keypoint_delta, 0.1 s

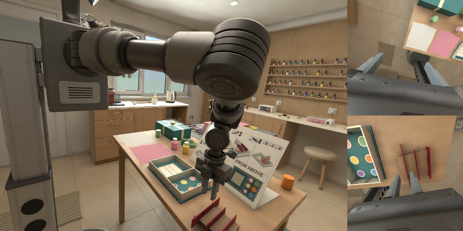R 152 371 463, 0 100 0, 67 0 -74, 26. L -364 -2 1230, 0 100 0, 61 0 -80, 110. Base. Camera 466, 2 22 97, 100 -8 0

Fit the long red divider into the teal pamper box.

R501503498501500500501500500 L499500500 B500500500
